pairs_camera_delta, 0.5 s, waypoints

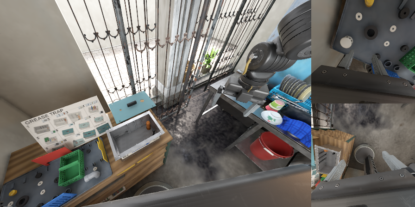R 301 17 437, 0 67 74, 89 34 -30, 110. L -682 514 485, 0 66 75, 68 -55 48, 53. Base. Camera 798, 0 -67 -74

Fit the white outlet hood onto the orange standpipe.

R: position x=+0 y=+0 z=+0 | L: position x=-51 y=+45 z=-10 rotation rx=+0.0 ry=+4.2 rz=+5.0 | base forward=+0 left=+0 turn_left=+0.0
